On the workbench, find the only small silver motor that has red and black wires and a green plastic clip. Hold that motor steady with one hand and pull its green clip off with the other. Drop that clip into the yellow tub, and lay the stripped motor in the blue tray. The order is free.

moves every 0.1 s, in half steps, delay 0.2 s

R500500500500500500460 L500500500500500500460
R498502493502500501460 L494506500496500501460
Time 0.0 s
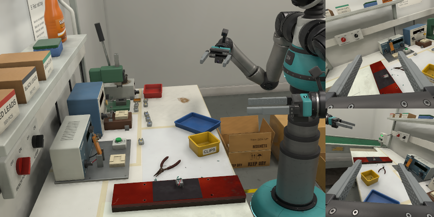C524 R543599580463507407407491536080e616639632 L551593456403509524525514596080e660617472

R494506482506498500462 L481516501487502503460
R491512471510496501500 L470524502478502505468
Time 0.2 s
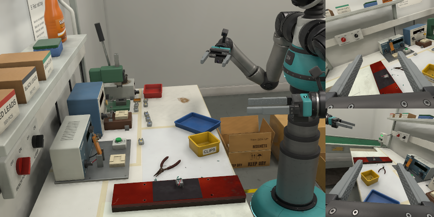C524 R542599580463508407407491536066e616639632 L550594456403509524525516596069e660617472

R489514464514496502500 L464530503472504505500
R487514462516494502500 L462532502467504506500
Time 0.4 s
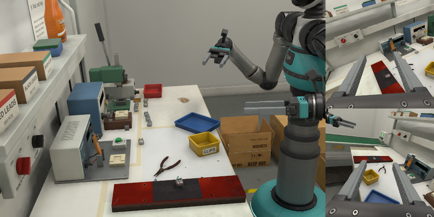C524 R542600578464510407407490535053e615639632 L548596456403509524526521594056e659618472

R488516460518494501500 L462532502464504503500
R488518460518494501500 L462532502465506501500
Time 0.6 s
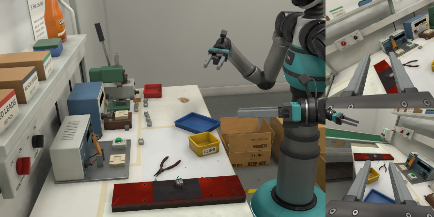C524 R541602573466515407406488533038e612639633 L544599457404510525527532591038e656619471

R488516460520494501500 L465532501465508499500
R487516462520494501500 L465532501466508497500
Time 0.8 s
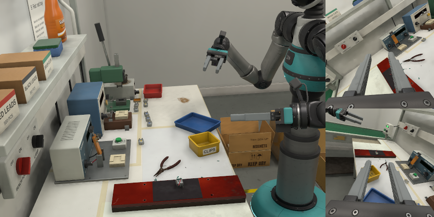C524 R539604568469523408405485528037e606637633 L538603457404513525529547583037e652619470

R489514464520492501500 L466532503467508493500
R489514464520492501500 L466532503465508491500
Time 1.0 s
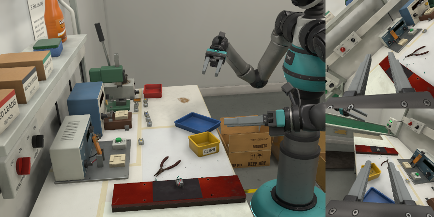C524 R537606563471530409405482525037e601635632 L534607457405517527532557576037e649618468

R489514464520494501500 L466532503466508489500
R491514464520494501500 L468532504469510485500
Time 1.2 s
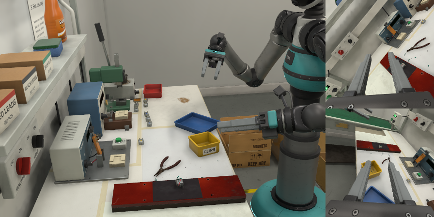C524 R537607560473535410404480521037e598635632 L532610458406522527535563569037e647617466

R489512464520492501500 L468532502472510482500
R489512464520492501500 L468532502473508478500
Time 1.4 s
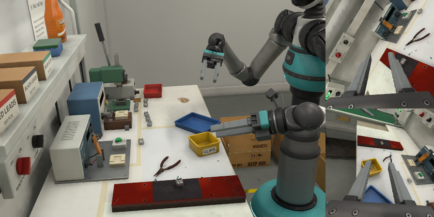C524 R535608556475542413404478518037e594633631 L528613458408530527540570559037e645615463

R490514466520494501500 L470532502473508476500
R490514466522494502500 L472530503476508475500
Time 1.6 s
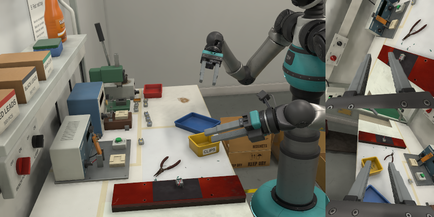C524 R534610551478550416404476512037e586629628 L523618458413542526549573548037e639608458

R488512466522494502500 L472530503478508473500
R488512468520494501500 L475532502480508474500
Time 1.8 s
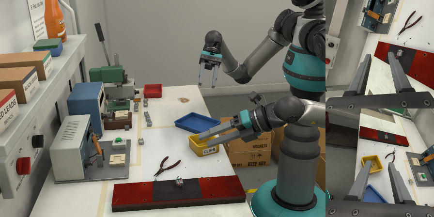C524 R533611549479555419403475509037e584628627 L521620459417550525556572541037e637605456

R490512466518492501500 L478530496480506472500
R490514466518492501500 L481530495483504471500e439492503
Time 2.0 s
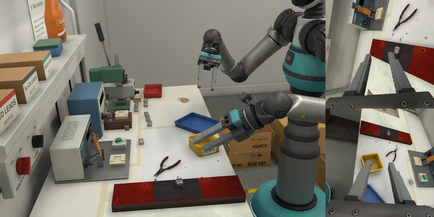C524 R532613545480561423403474504037e579625624 L518623459423560524564569533037e632598452

R489514464518494503500 L480532497485504471500e434520516
R489514464520494503500 L479536503485504469500e424524523
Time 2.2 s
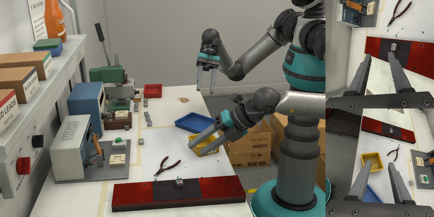C524 R530614540483568428403474499037e573621619 L515627459433571520574563525037e623592451

R487514462520494501500 L479534501486502467500
R487514462518494501500 L479534503486502465500
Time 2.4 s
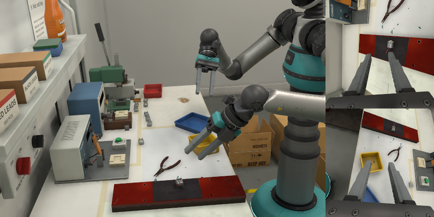C524 R529616537483571432404473496037e572620618 L513630459439577518579557522037e619594452

R488514460518494501500 L479536503488502466500
R489514464516494502500 L481536503490502468500
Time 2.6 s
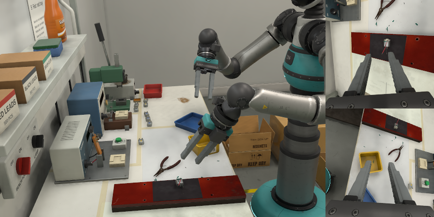C524 R528617533485576437404474491037e569616613 L511634459450585514586548518037e610596455

R490512466514496502500 L483538502490502468500
R491510471510496501500 L487536503491502471500
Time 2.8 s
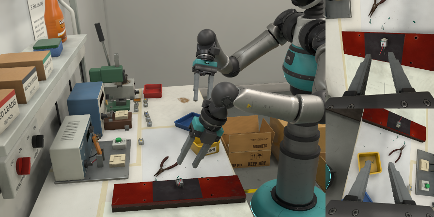C524 R527619529486580442404474487037e566613609 L508638460461592511592537515037e600596459

R492510475508498500500 L491532504494500476500
R494508482506498502500 L493524502494500484500
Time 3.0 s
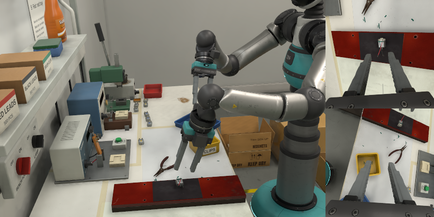C524 R526620525487583446405474484037e564610604 L507642460473596508596526513037e592596463

L498512501496500493500
L500502500
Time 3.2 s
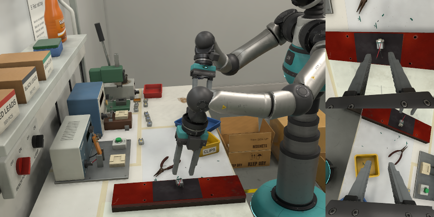C524 R525621522487585449405475482037e563608601 L506646461482598505598517512037e583594469

R500498500
hold
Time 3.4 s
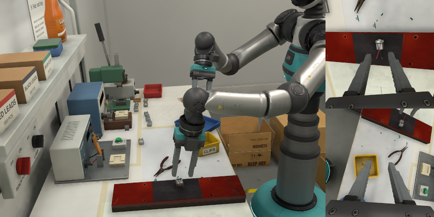C524 R525621522487585449405474482037e563608600 L506646461483598505598517512037e583594470

L498508501500500500494
L496522509500502500500
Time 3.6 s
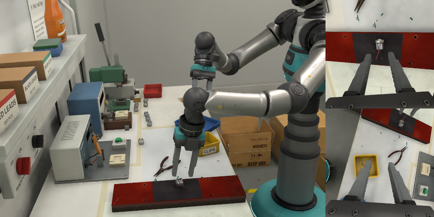C524 R525621522487585449405474482037e563608600 L506646461483598505598517512037e583594470

L494534513
L493538511500502500500
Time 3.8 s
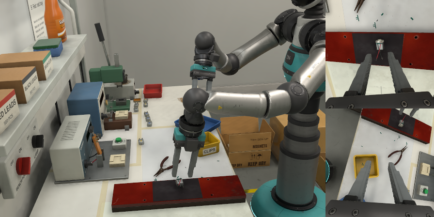C524 R525621522487585449405474482037e563608600 L505647461483598505598517512032e582594470

L493534504
L496528501
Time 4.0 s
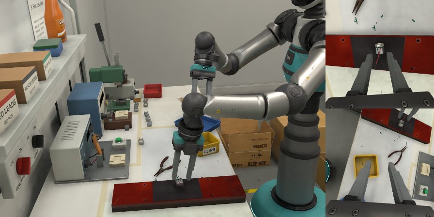C524 R525621522487585449405474482037e563608600 L505652463483598505598517511031e582596472

L498518499
hold
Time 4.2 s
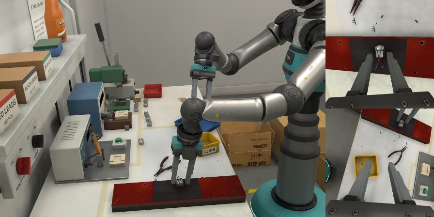C524 R525621522487585449405474482037e563608600 L504655463483598505598516511031e581597473

hold
L500500500500500500479
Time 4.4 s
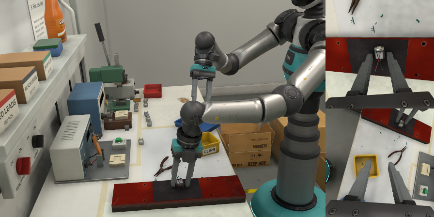C524 R525621522487585449405474482037e563608600 L504656463483598505598516511031e581597473

L500500500
hold
